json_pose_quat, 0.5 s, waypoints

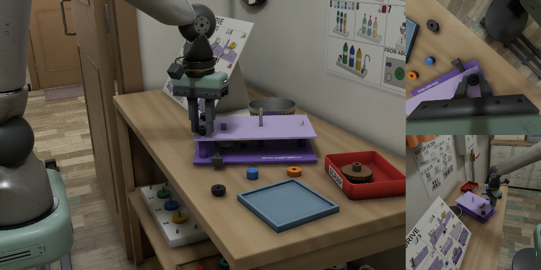R 444 -68 882, 0 0 -100, -68 73 0, 25. Base. Camera 128 -935 1214, 32 88 -35, 93 -36 -5
{"arm": {"position": [0.444, -0.068, 0.882], "rotation": [0.000, -0.366, 0.931, 0.001], "gripper": 0.025}, "base": [0.000, 0.000, 0.000]}

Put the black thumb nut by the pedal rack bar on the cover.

{"arm": {"position": [0.444, -0.068, 0.880], "rotation": [0.001, 0.212, 0.977, 0.000], "gripper": 0.000}}
